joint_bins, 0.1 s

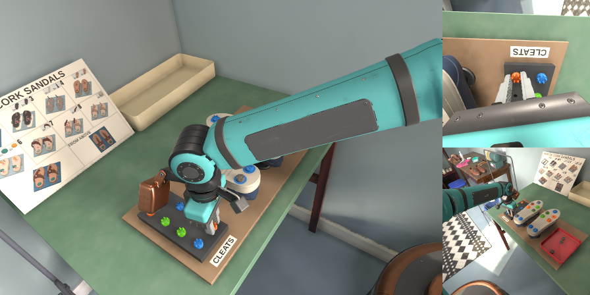R joints -38 12 103 0 65 11, 603 417 42, 0 0 -100, -44 90 0, 19. Camera 280 603 610, 59 -44 -67, -67 -74 -10

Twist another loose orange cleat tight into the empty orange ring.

128 127 127 128 130 128 0
